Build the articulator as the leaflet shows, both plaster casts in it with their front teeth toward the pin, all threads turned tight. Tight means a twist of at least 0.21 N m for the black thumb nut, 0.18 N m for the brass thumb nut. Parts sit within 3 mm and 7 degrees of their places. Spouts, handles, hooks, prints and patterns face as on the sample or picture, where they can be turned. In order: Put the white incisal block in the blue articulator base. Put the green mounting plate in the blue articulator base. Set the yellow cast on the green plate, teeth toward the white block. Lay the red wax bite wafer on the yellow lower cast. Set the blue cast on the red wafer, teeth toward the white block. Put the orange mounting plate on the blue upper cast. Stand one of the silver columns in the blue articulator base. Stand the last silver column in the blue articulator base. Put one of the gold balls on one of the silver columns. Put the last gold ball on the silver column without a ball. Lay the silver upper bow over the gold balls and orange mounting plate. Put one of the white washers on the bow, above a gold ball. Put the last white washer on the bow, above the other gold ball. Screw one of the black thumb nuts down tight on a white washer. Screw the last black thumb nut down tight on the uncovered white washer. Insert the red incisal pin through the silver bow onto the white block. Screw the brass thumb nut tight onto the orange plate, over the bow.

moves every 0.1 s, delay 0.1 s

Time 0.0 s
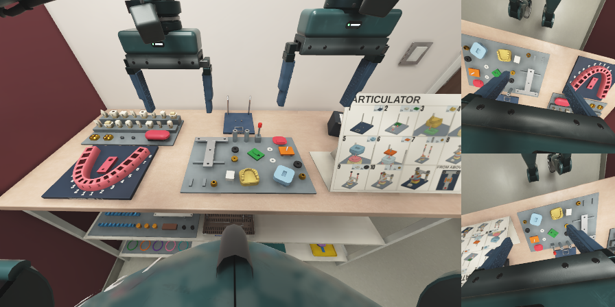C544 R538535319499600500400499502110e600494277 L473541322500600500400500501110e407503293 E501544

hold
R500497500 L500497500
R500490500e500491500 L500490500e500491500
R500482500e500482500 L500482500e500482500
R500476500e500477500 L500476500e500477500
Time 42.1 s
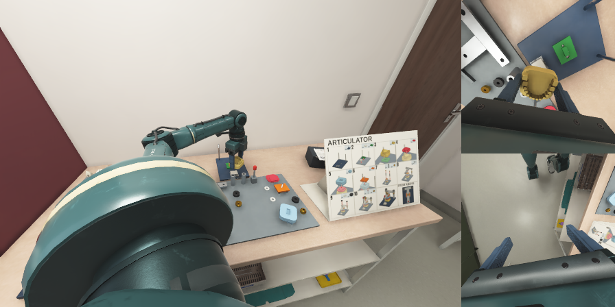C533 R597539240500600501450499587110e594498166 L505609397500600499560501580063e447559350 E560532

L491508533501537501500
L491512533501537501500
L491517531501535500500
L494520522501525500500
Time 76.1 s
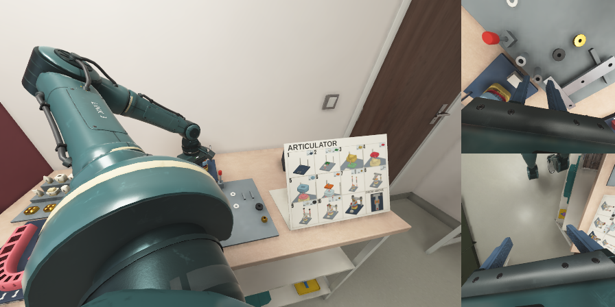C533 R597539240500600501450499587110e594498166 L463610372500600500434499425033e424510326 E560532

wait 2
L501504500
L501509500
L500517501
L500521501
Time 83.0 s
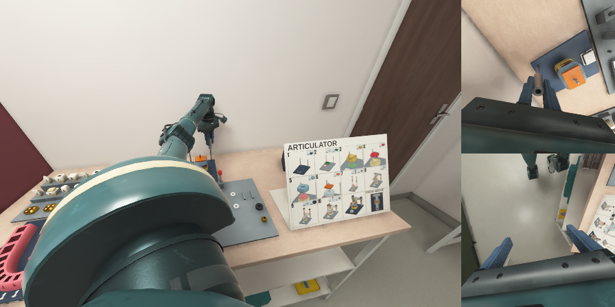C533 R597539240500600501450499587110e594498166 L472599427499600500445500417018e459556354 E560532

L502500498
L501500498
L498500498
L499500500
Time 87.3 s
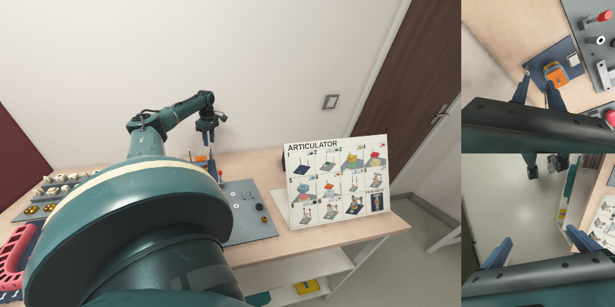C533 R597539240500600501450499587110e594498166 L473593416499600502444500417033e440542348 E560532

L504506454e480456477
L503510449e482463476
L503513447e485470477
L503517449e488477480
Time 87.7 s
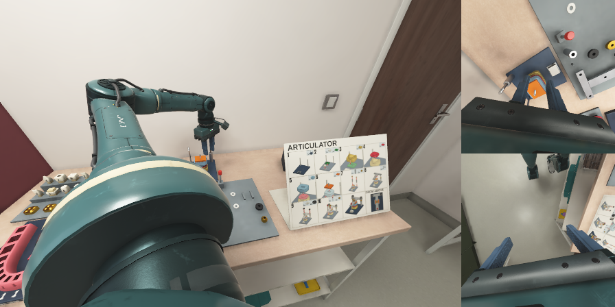C533 R597539240500600501450499587110e594498166 L474595397499600501444500417033e431522338 E560532

L504522454e493484486
L503526462
L502525476499500500500
L501520489
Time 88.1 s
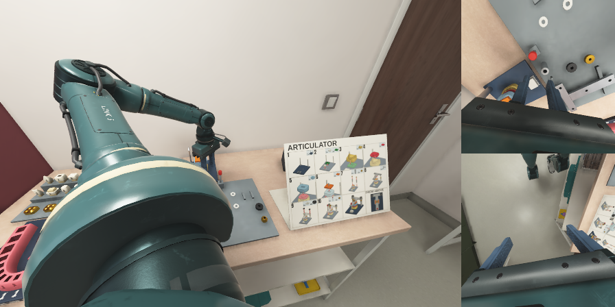C533 R597539240500600501450499587110e594498166 L476604378499600501444501417033e427514332 E560532

L500514497
L500507500
hold
L500500500
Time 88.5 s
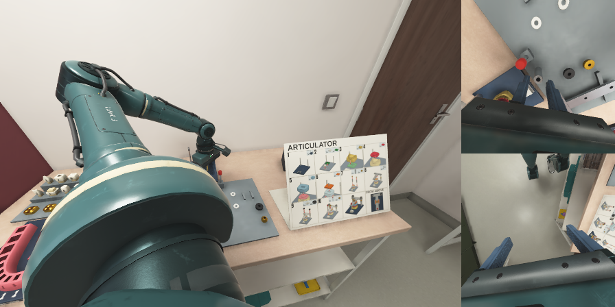C533 R597539240500600501450499587110e594498166 L476610375499600500444500417033e428515333 E560532

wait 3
L500504500
L499509500
L499517500
L499521500
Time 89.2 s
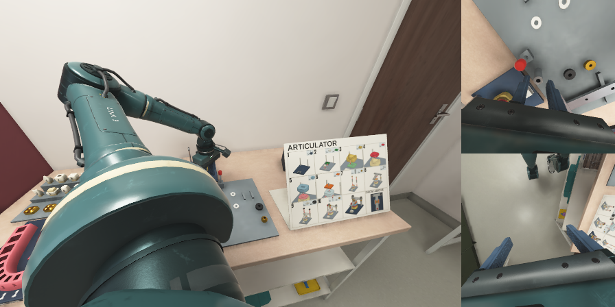C533 R597539240500600501450499587110e594498166 L476612375499600500444500417033e428516334 E560532

L500520500
L500515500
L500509500
L500504500
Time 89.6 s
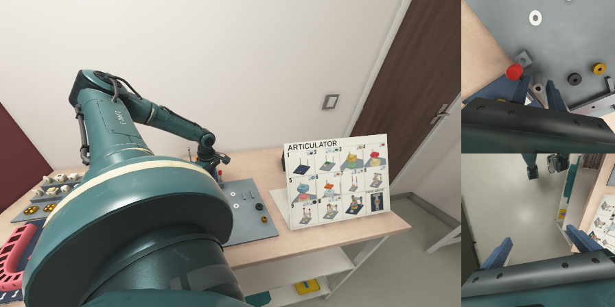C533 R597539240500600501450499587110e594498166 L475620375499600500444500417033e429520336 E560532

hold
L500501500
L500500500499500500478
L500500500
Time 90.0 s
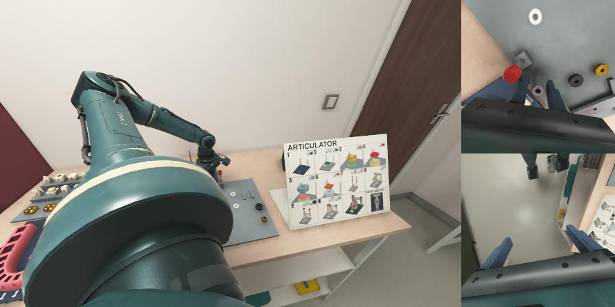C533 R597539240500600501450499587110e594498166 L475621375499600500444500417033e430520337 E560532

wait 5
L500500500500500500490
hold
hold
hold
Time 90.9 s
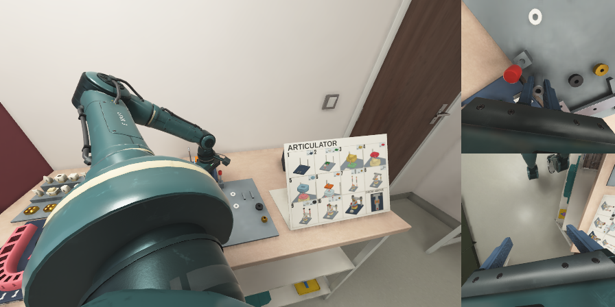C533 R597539240500600501450499587110e594498166 L475621375499600500444499417019e430520337 E560532

hold
L500494500
L499485501
L497473506
L492465512
L485463522
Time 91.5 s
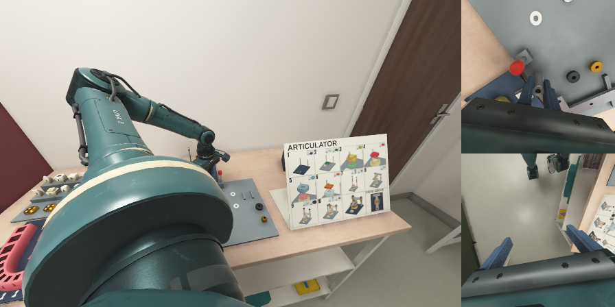C533 R597539240500600501450499587110e594498166 L475615376499600500444499417019e429518335 E560532

L480465530
L476469536
L475473539
L474476541
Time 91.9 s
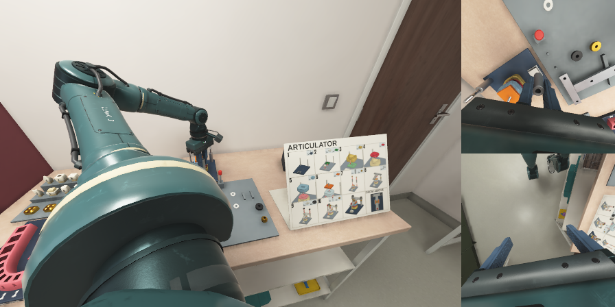C533 R597539240500600501450499587110e594498166 L467600387499600499444499417019e427515332 E560532

L473478541
L472480542
L473483543501500500500
L475489539
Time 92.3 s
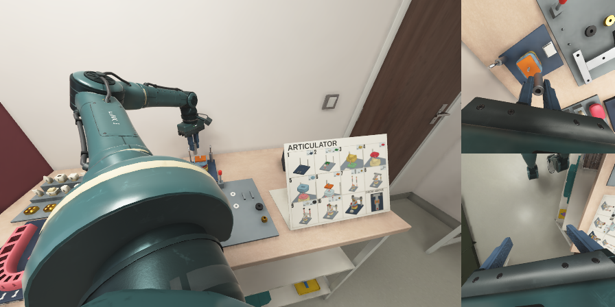C533 R597539240500600501450499587110e594498166 L457592402500600499444499417019e429521336 E560532

L477494536
L480502529
L486512519e514532514
L492515510
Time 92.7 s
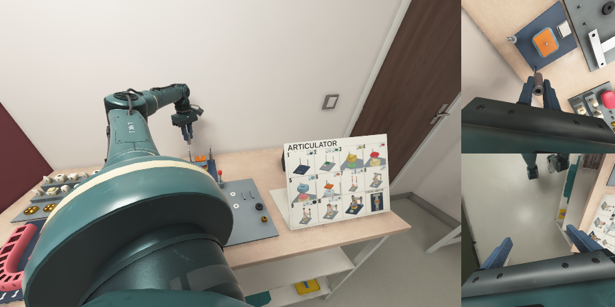C533 R597539240500600501450499587110e594498166 L447587418500600499444500417019e436533345 E560532

L498510504
hold
L500501500
hold
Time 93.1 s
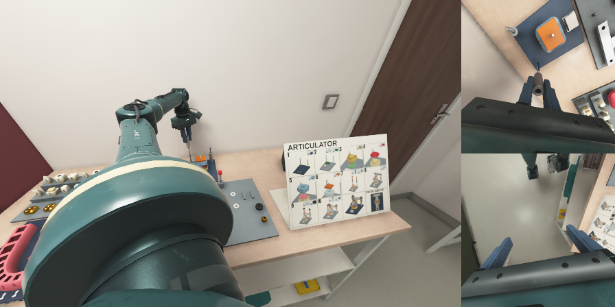C533 R597539240500600501450499587110e594498166 L445592421500600500444500417019e438538347 E560532

hold
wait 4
L500501500
L500502500
L501504500
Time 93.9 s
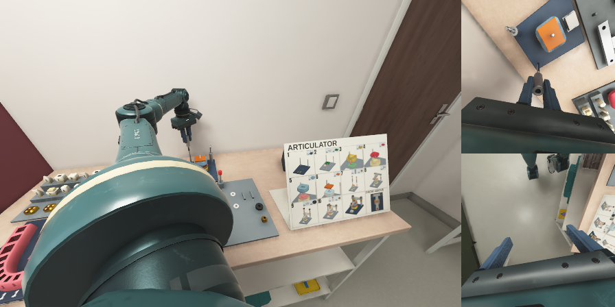C533 R597539240500600501450499587110e594498166 L444592421499600500444500417019e438538347 E560532

L501505500
L500506500
L500505500
L500505500
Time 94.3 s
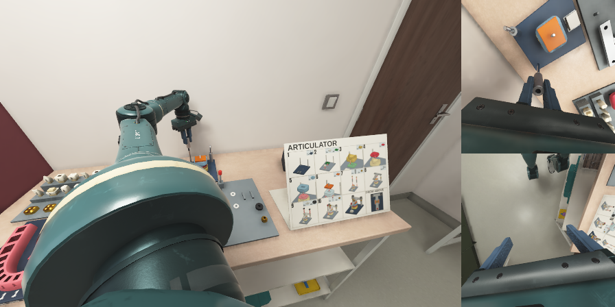C533 R597539240500600501450499587110e594498166 L444594421499600500444500417019e438538347 E560532

L500506500
L500506500
L500505500
L500505500
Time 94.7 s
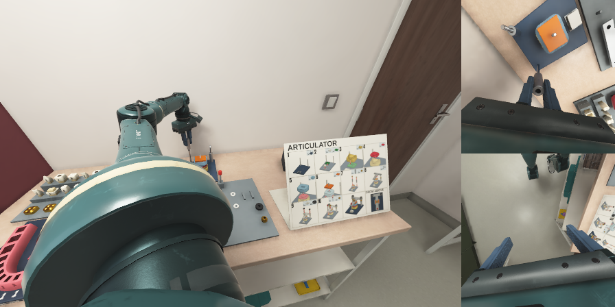C533 R597539240500600501450499587110e594498166 L445596421500600500444500417019e438539347 E560532

L500506500
hold
L498502501
L499501501
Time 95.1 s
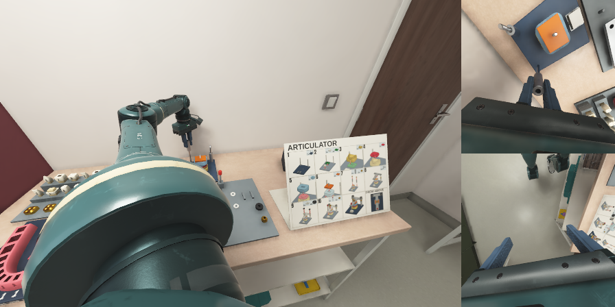C533 R597539240500600501450499587110e594498166 L445599421500600500444500417019e438539347 E560532

L502501499
L503501498
L501501498
L499500499
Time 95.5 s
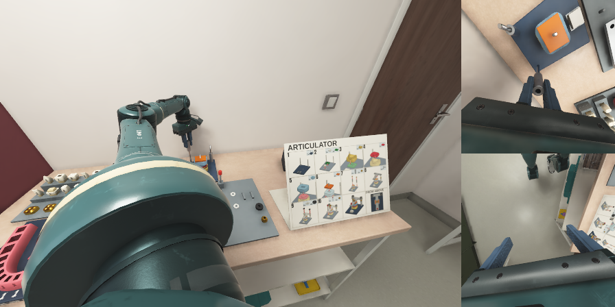C533 R597539240500600501450499587110e594498166 L445599421499600500444500417019e438539347 E560532

L500500501
L502500503
L502502502
L501503500
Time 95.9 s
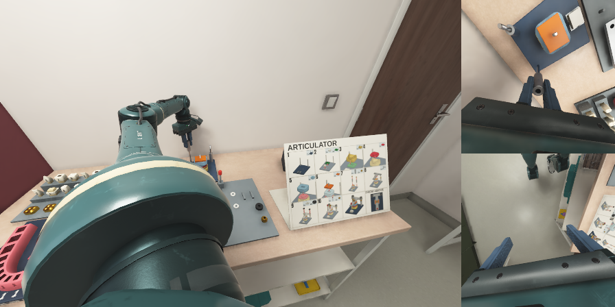C533 R597539240500600501450499587110e594498166 L445599422499600499444499417019e438540347 E560532

L500503500
L500501500
hold
hold
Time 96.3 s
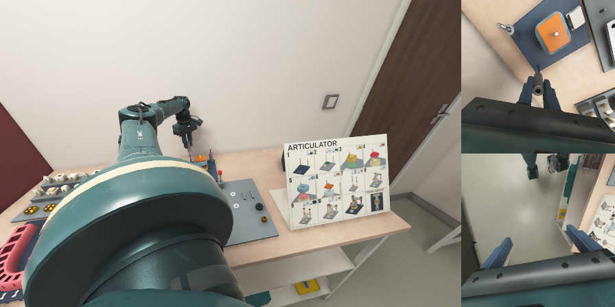C533 R597539240500600501450499587110e594498166 L445600421499600500444499417019e438540347 E560532

L500505500
L500511500
L501520500
L501527500
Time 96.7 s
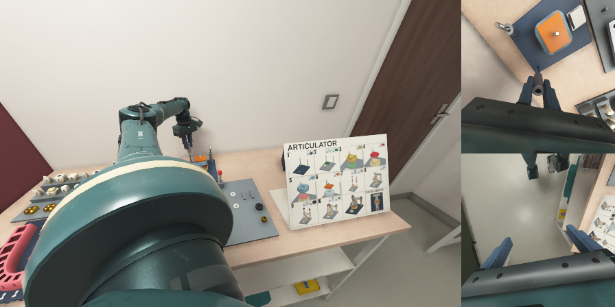C533 R597539240500600501450499587110e594498166 L444602421500600500444500417019e438540347 E560532

L501531500
L501530500
L501525500
L501519500
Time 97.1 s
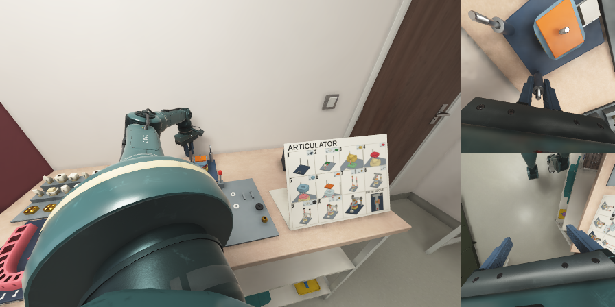C533 R597539240500600501450499587110e594498166 L445614421499600500444500417019e440545348 E560532

L501512500
L501506500
hold
hold
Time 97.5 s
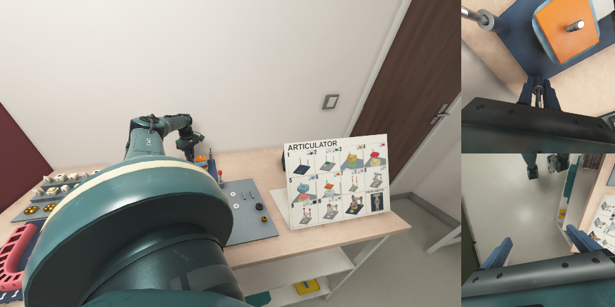C533 R597539240500600501450499587110e594498166 L445620421499600500444499417019e441548348 E560532

L501500500500499500512
hold
L501500500500500500500
hold
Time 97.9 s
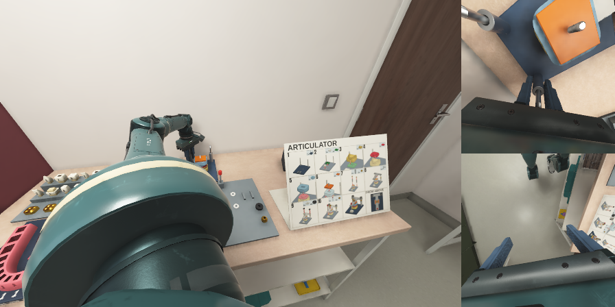C533 R597539240500600501450499587110e594498166 L445620421500600500445499417027e441548348 E560532

hold
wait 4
L499499500
hold
hold
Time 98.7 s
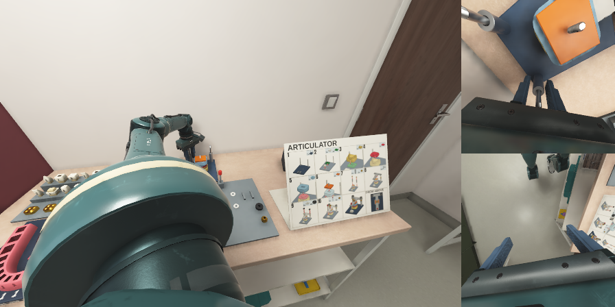C533 R597539240500600501450499587110e594498166 L445619421499600500444500417031e441548348 E560532

hold
L500493500
L500484500
L500468500
L501457500
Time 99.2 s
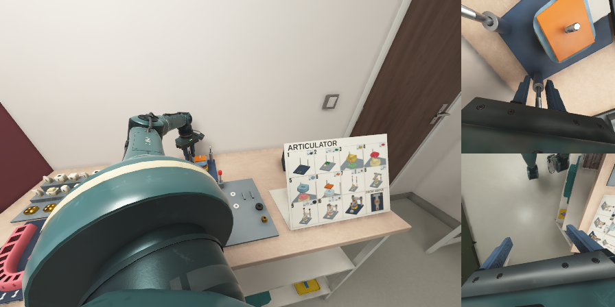C533 R597539240500600501450499587110e594498166 L444616421499600500444499417031e440546348 E560532

L502451498
L505455493
L515465481
L524477467500499500505
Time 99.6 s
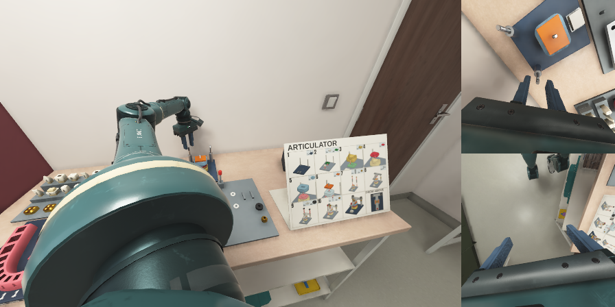C533 R597539240500600501450499587110e594498166 L446598420499600500444500417031e437537346 E560532

L530488456500498500500
L532494453
L534498453499498499500
L534501453499498499500
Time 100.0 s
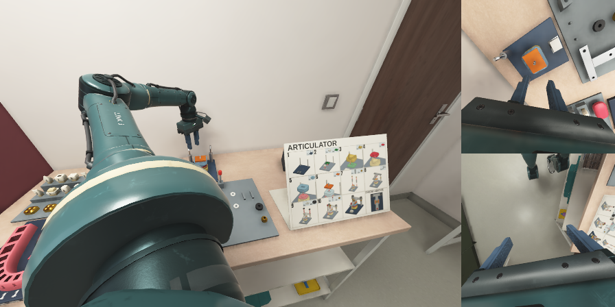C533 R597539240500600501450499587110e594498166 L457591404499600501446500416036e430520336 E560532

L535503452499498499500
L534504453500498500500
L535505453500498500500
L534507454499498500500
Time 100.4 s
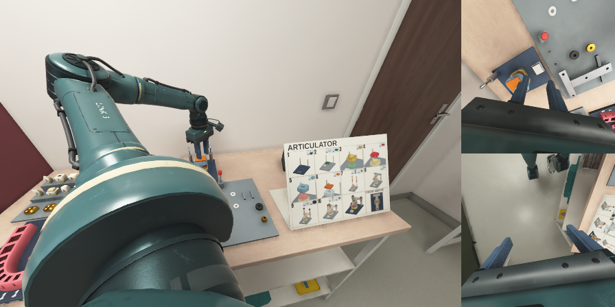C533 R597539240500600501450499587110e594498166 L471592385499600501448500414036e427511330 E560532

L534508454499498499500
L534509454
L533509454500498499500
L534511454
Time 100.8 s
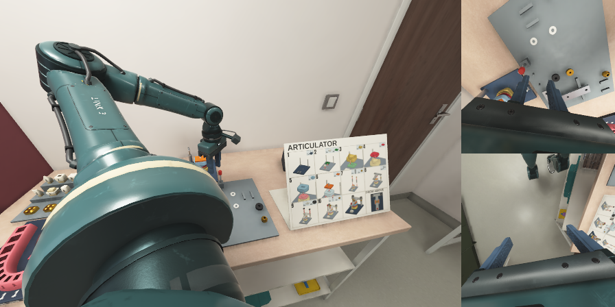C533 R597539240500600501450499587110e594498166 L485595365499600500451500413036e428508329 E560532

L533513455499498500500
L533514455499498500500
L532516456
L531517457500498500500e520534530
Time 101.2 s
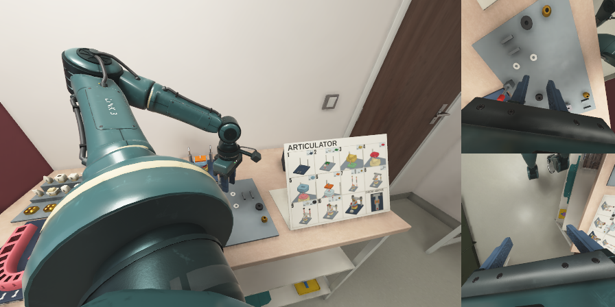C533 R597539240500600501450499587110e594498166 L499600346499600500453500412036e433511335 E560532

L524515467
L514511481
L509508488
L508507489e501540510
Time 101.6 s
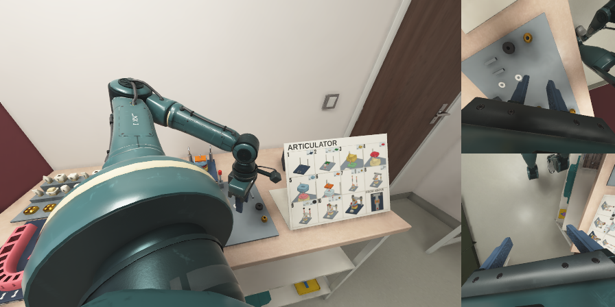C533 R597539240500600501450499587110e593498166 L509606333499600501454500411036e440525345 E560532

Re500498500 L509507489e499563508
Re499499500 L509508489e501586501
L508510489500499500500e506598492
L510513488500499499500e516592483
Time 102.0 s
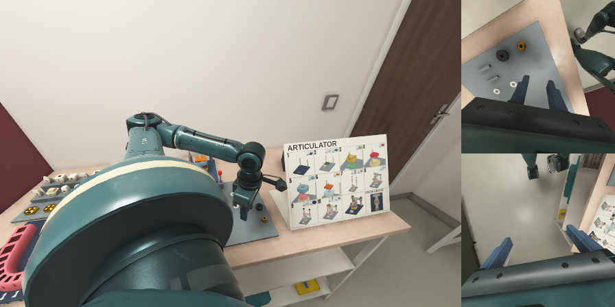C533 R597540240500600501450499587110e593498166 L512609328499600500455500411036e440550348 E560532

L508518487e515568482
L506515491
L503509496
hold
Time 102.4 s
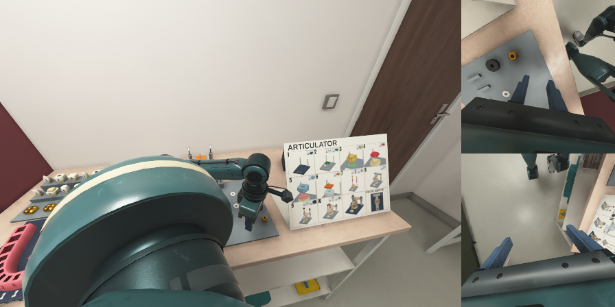C533 R597539240500600501450499587110e593498166 L516614324500600500456500410036e446578342 E560532

hold
hold
B497501500
B488504500
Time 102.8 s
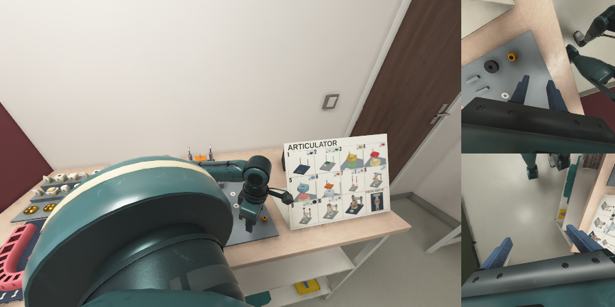C533 R597539240500600501450499587110e593498166 L516616323500600500455500410036e446578342 E560532

B475508500
B462513500
B452517500
B445519500
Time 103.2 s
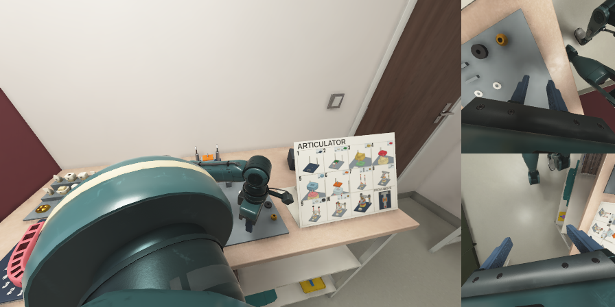C533 R597539240500600501450499587110e596498167 L516616323500600500455500411036e448578343 E560532

B440520500
B439520499
B441520499
B446519500
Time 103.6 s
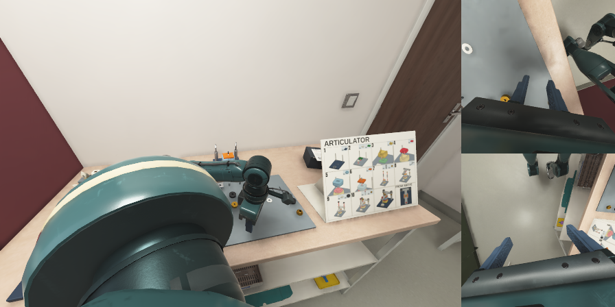C533 R597539240500600501450499587110e597498167 L516616323500600500455500411036e449578343 E560532

B454516500
B463512500
B475508500
B488504500
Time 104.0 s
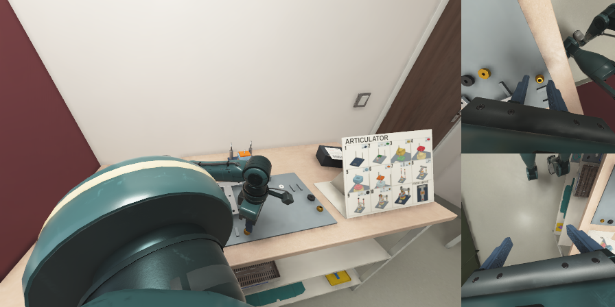C533 R597539240500600501450499587110e594498166 L516616323500600500455500411036e446578342 E560532

hold
hold
hold
hold
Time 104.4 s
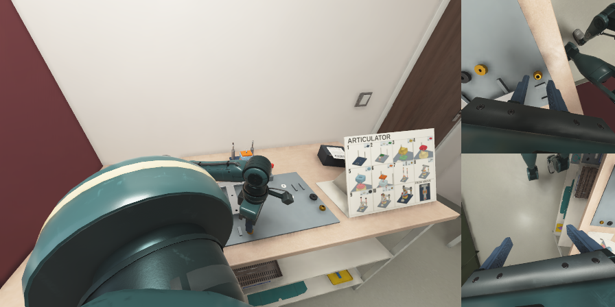C533 R597539240500600501450499587110e593498166 L516616323500600500455500411036e445578342 E560532

hold
hold
L500496500
L499494500
L498498500e499501499
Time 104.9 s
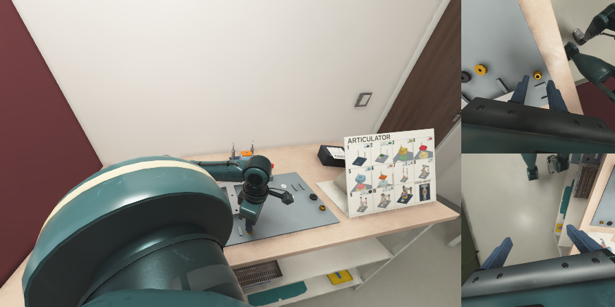C533 R597539240500600501450499587110e593498166 L516615323500600500455500411036e446578342 E560532

L498505501e496503497
L498510500
L499512500
L500510500
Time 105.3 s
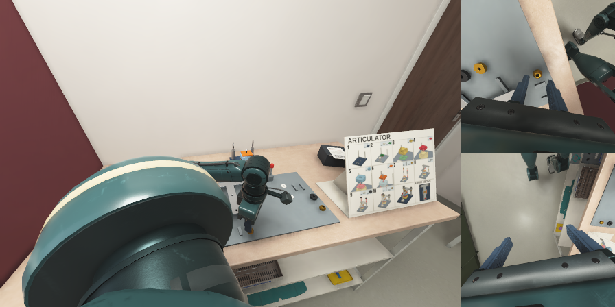C533 R597539240500600501450499587110e593498166 L515616323500600500455500410036e445579342 E560532

L500506500
L500502500
hold
hold
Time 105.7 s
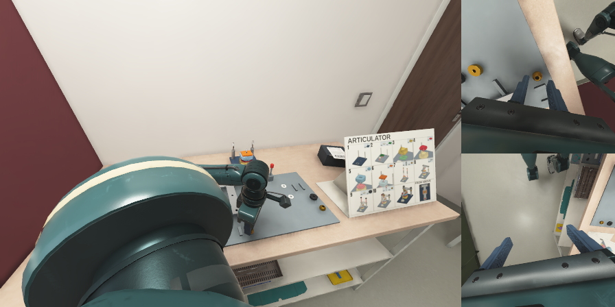C533 R597539240500600501450499587110e593498166 L515619323500600500455500411036e444579341 E560532

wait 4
L501500500
hold
hold
hold
L500498500500504500500
